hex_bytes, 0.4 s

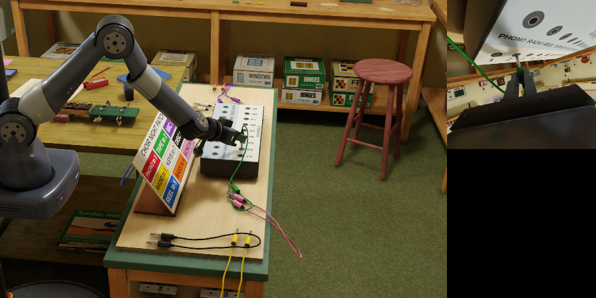R 75 873 1613, 64 47 61, -69 1 72, 14. Base. Camera 998, 1 49 87, 100 -2 0

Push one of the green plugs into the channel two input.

8B5801867800800800FEE800800800
